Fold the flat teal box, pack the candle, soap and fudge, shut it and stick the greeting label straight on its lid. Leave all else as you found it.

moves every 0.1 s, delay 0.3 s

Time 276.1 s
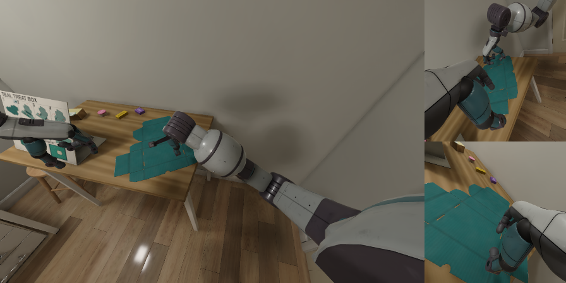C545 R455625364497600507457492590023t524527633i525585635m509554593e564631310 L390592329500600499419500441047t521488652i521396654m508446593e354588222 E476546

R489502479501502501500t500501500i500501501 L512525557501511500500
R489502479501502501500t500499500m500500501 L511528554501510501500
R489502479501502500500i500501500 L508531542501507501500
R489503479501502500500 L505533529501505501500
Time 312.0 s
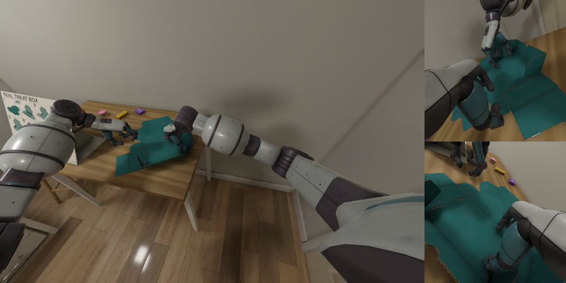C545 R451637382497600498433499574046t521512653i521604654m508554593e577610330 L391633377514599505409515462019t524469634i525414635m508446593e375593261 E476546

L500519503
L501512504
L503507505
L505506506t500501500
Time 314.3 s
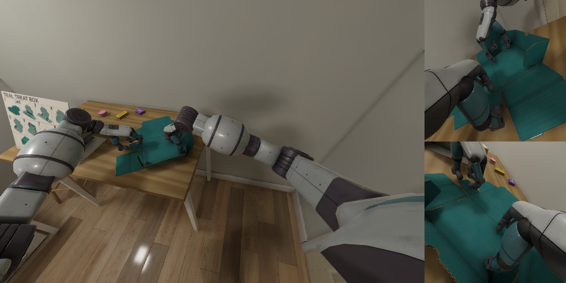C545 R451638382497600498433499575047t520512653i521604654m508554593e577610330 L395637380512599507409514461022t524472634i525414635m508446593e377595262 E476546

L519496511t501493499
Ri502502500 L519500512
L519503512t502497501
L519505511t502501502
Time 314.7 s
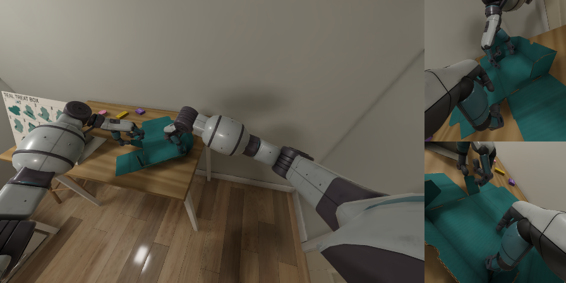C545 R451638382497600498433499574046t520513652i521605654m508554593e577610330 L401631382512599507409514461017t523467631i525414635m508446593e378593264 E476546

L518507510t502503503
Ri501501501 L517509510t502506504
Rt498504500 L516511510t502507504
Ri501500501 L515513510t501506503
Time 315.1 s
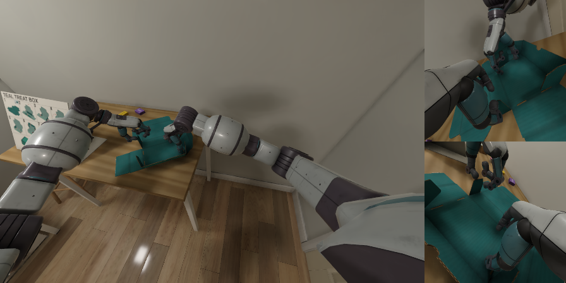C545 R451638382497600498433500575047t521513652i522605653m508554593e577610330 L408630385512599507409514461012t524462630i525414635m508446593e380594267 E476546

L512514509t500504502
Ri501500501 L511517508
L509517507t499502500
Rt498505501 L506510505t499501499
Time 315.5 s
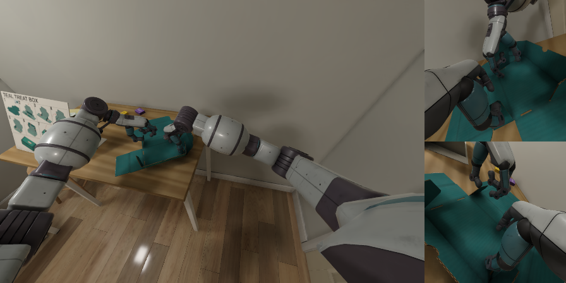C545 R451638382497600498433499574047t521512652i521605654m508554593e577610330 L414632387513599506409514461019t526470634i525414635m508446593e384595269 E476546

L500495503t499500499
L496480499t499499499e490490498
L492471495e486488496
L484475485499500500500t500498499e481493486
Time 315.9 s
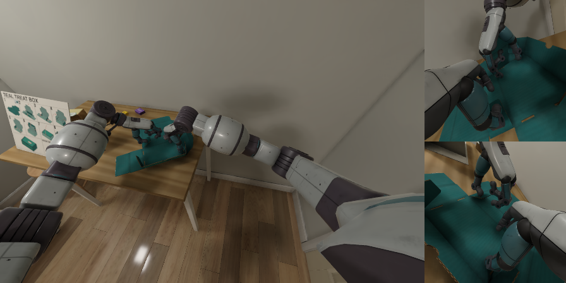C545 R451638382497600498433500574047t521512653i521604654m508554593e577609330 L418635389513599506409514461021t525472634i525414635m508446593e386596270 E476546

L472486471e475501473
Rt498505499 L461497460e470505460
Ri501500501 L457503455
L457505454
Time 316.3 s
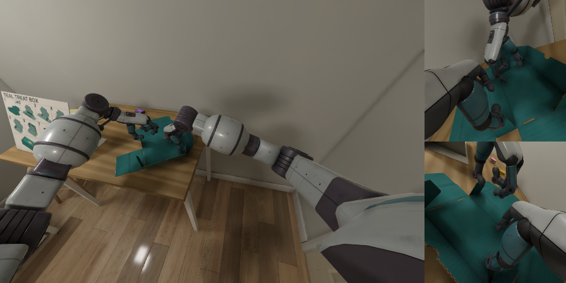C545 R451638382497600498433500574046t521513653i521604654m508554593e576609330 L414625384512599506409514461020t524470633i525414635m508446593e378594264 E476546

Ri502500501 L458507454
L460512458
Ri502499501 L465520465
L474529476
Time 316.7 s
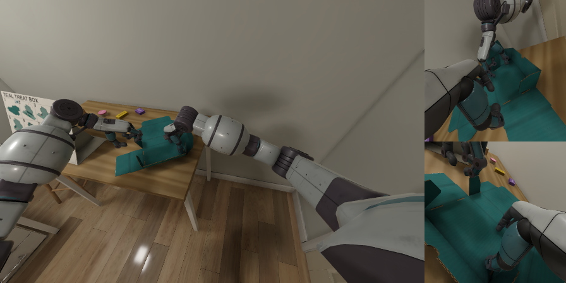C545 R451638382497600498433499574047t521512653i521604654m508554593e577610330 L397624365512599507409514461019t524470633i525414635m508446593e367596245 E476546

Rt498506500 L485535489e498506485
L493536498
L497532502
L498526503
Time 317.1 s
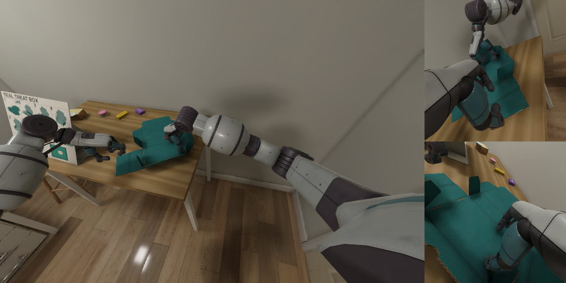C545 R451638382497600498433499575047t521512652i521604654m508554593e577610330 L385632351513599507409514461019t524470633i525414635m508446593e363599233 E476546

L499521503
L500514504
L502509504
Rt498507500 L504506505
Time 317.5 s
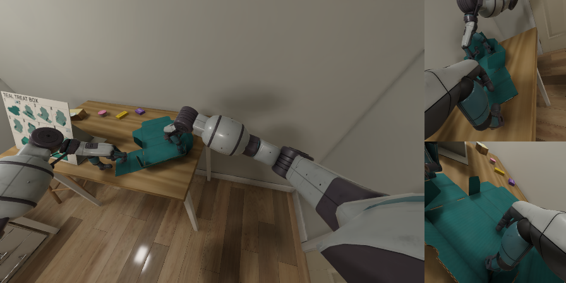C545 R451638382497600498433499575047t521512653i521604654m508554593e577610330 L384643351513599506409514461019t524470633i525414635m508446593e365602233 E476546

Rt499507500 L506506506
L507506506t500500501
Ri501498500 L506506506
L505506505
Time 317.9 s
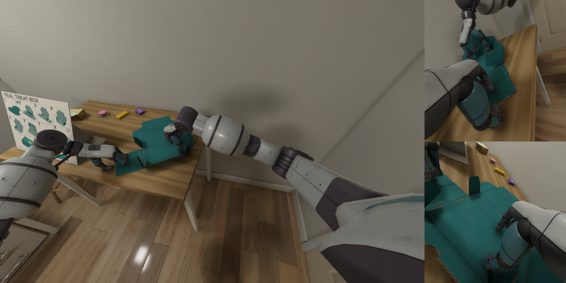C545 R451638382497600498433499575046t521512653i521604654m508554593e577610330 L385644351512599506409514461019t524470632i525414635m508446593e365602233 E476546

hold
Lt499499501
Rt499508500
hold
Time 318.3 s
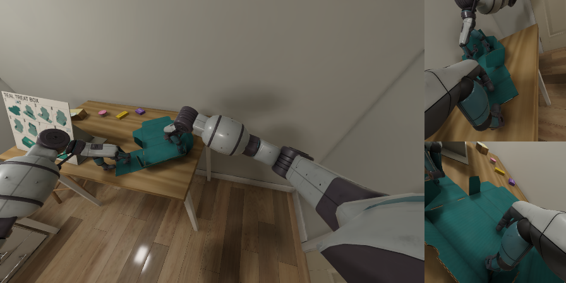C545 R451638382497600498433499574047t520512653i521604654m508554593e577610330 L387644352512599506409513461020t524471633i525414635m508446593e366602234 E476546

L503507504t499497500
Ri502497501 L503503504
L503500504
L502497504t500496499
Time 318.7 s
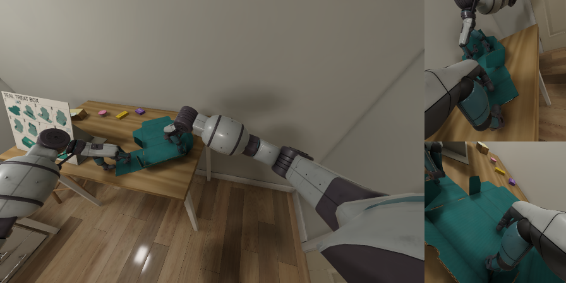C545 R451638382497600498433500574046t520513653i521605653m508554593e577610330 L387644352512599506409513461021t524472634i525414635m508446593e366602234 E476546

Ri502497501 L502495504t500495498
Ri502497501 L503492505t500494498
L505490505t500493498
Ri502496501 L508487507t500493498
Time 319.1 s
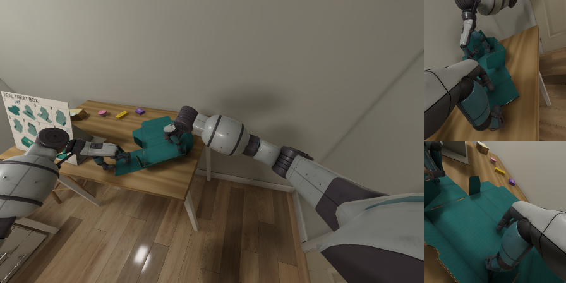C545 R451638382497600498433500574047t520512653i521604654m508554593e577610330 L387642352512599506409514461022t524473635i525414635m508446593e365602234 E476546

Rt499509500 L511485508t500492497
L515486510
L516490510
L512497508t501493499
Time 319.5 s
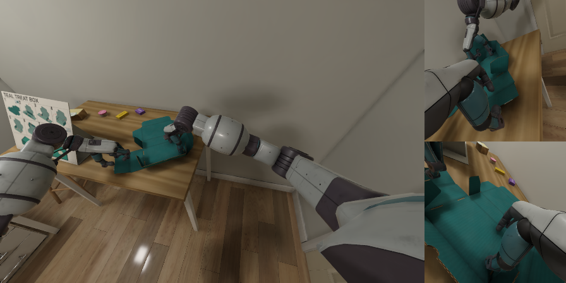C545 R451638382497600498433499574047t520512653i521604654m508554593e577610330 L389636353512599506409514461022t524472634i525414635m508446593e365600235 E476546

L506502506
hold
Ri502495501
Lt501500502
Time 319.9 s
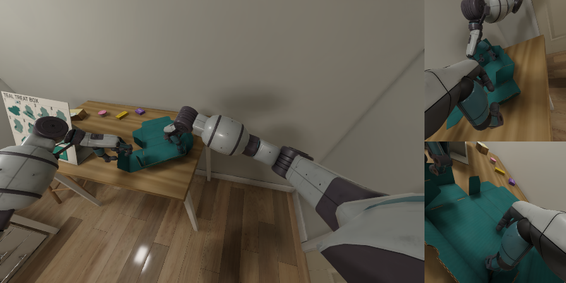C545 R451638382497600498433499574046t521513653i521604654m508554593e577610330 L393631355512599506409514461015t524465631i525414635m508446593e365600237 E476546

Rt499509500 Lt501501502
L499506502500500499500t501507504i499496500
L495506501502499497500t502509504i499493501
Ri502495501 L491506500503499496500t502515510i498490507
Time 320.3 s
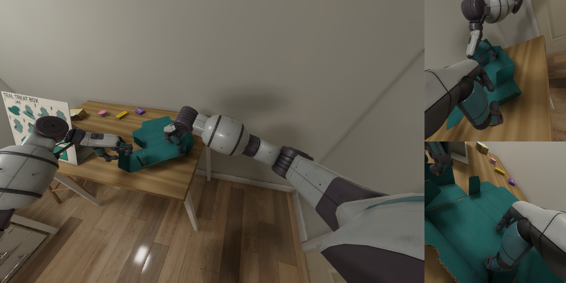C545 R451638382497600498433499574046t521512653i521604654m508554593e577610330 L393631355512599506409514461015t524465631i525414635m508446593e365600237 E476546

L490505499504500496500t499520514i498493510
Ri502495501 L490502498504500496500t497518515i497490516
L489501498504499496500t496508511i498494511e496501489
L489501499504499496500t498499505
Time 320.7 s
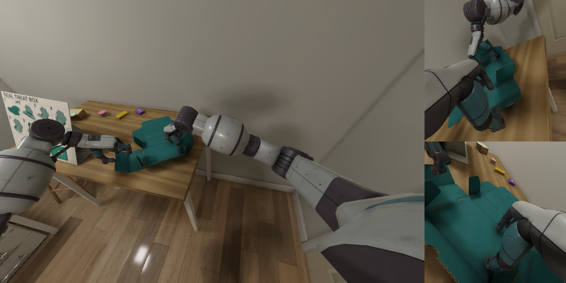C545 R451638382497600498433499574046t521512653i522604654m508554593e577610330 L391632353517598511410520462041t524486645i523402644m508446593e365601234 E476546

L489503499504500496500t499497502i500499501
L491503500503500497500
Lt500499500
Ri502495500 L499506503502500497500
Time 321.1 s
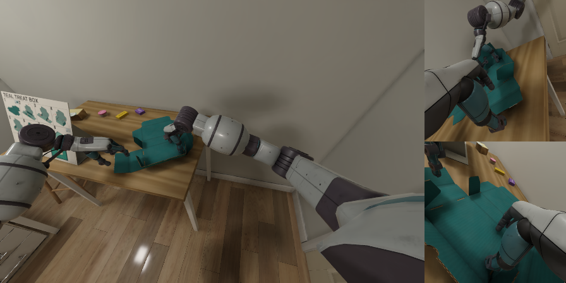C545 R451638382497600498433499574046t521512653i522604654m508554593e577610330 L388631352521596517411526462047t521489653i521397653m508446593e364602230 E476546

L503510503505499493500
L508512505506499491500
L514508508505499492500
L519502512502500495500
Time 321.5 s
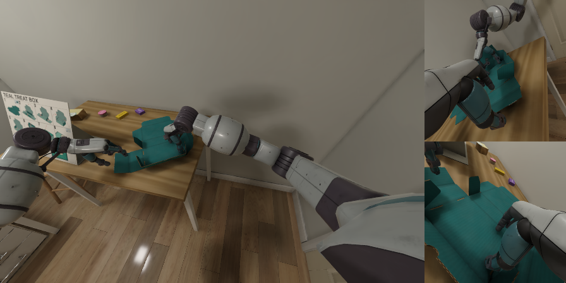C545 R451638382497600498433500575047t521512653i522604654m508554593e577609330 L388632352527593523414534463046t521488653i521396653m508446593e365604227 E476546

L521497513
Ri501494501 L520492512
Rt499510500 L517487510499500502500
L514483509
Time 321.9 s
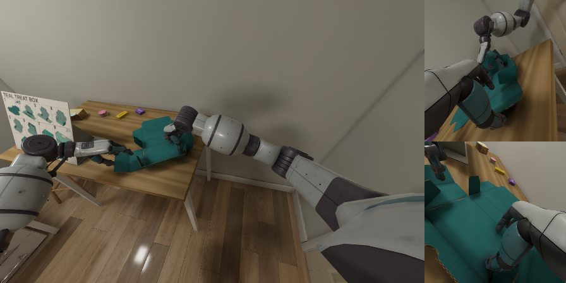C545 R451638382497600498433500575047t521512653i522604654m508554593e577609330 L395632355533591526416540464047t521488653i521396653m508446593e368609228 E476546

L513482509499500503500e495491507
L514484509
L515484509499501502500t501499500
L517487510498503502500
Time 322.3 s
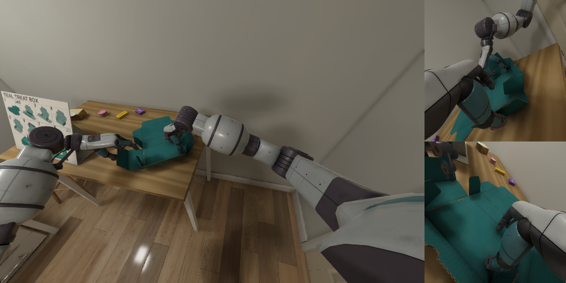C545 R451638382497600498433500574046t521512653i521604654m508554593e577609330 L401625358530592525415538464047t521489653i521396653m508446593e368607231 E476546

L518489510498506503500
L521491510499508503500
L522494510499509503500
L523497510498509502500t500498500
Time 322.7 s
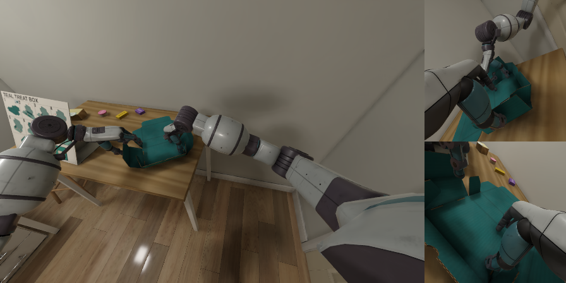C545 R451637382497600498433500574046t521512653i521604654m508554593e577609330 L408618360527594522412534467047t522489653i521396653m508446593e368603237 E476546

Rt499510499 L523499511498509502500
L523502511499509503500
L523504511499510503500
Ri502494501 L522507510499509503500
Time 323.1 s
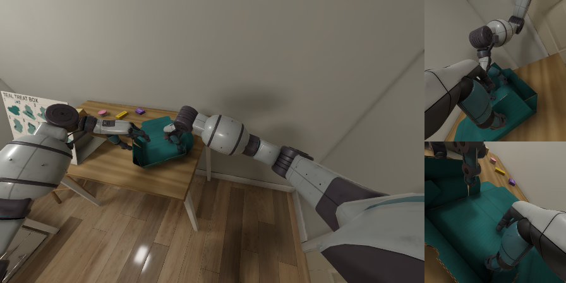C545 R451637382497600498433500574046t521512653i521604654m508554593e577609330 L418615363526595518407530477047t522488653i521396653m508446593e371601246 E476546

L522510510499508503500
L520511510499507502500t499499499
Rt500507500 L517511509499506502500
Rt500506500i502495500 L508505507499501501500
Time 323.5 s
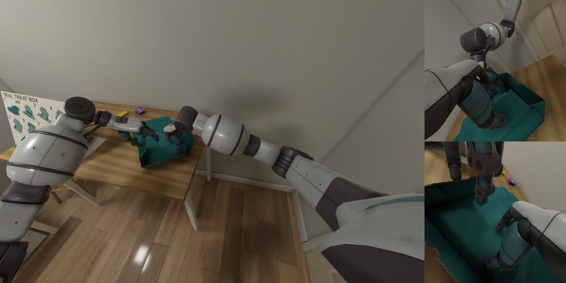C545 R451637382497600498433499574043t520515652i521603654m508554593e577609330 L427617366524596514404525489046t522488653i521396653m508446593e376600255 E476546

Rt500505500 L496497504499495500500t500499500e494497495
L486488502499488499500
Rt499504500 L480482501499484499500t499499500
L478479502498483499500
